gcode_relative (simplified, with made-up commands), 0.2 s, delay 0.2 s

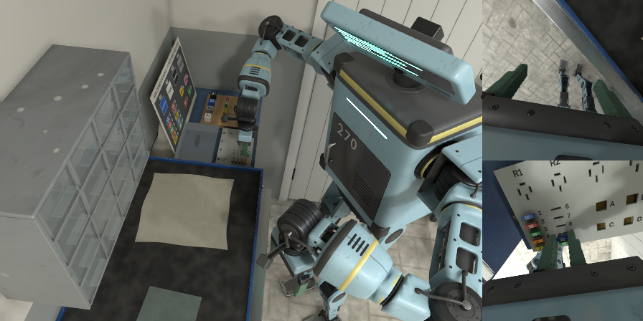R 246 -382 49, -1 1 -100, -50 -86 -1, 18. L 415 207 251, 0 0 -100, 0 -100 0, 110. Base. Camera 727 544 1098, -31 -61 -73, -91 41 5

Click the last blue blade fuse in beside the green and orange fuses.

T1 G91 G1 X0.0 Y-0.1 Z-3.4 A0.0 B0.0 C0.0 S0.0
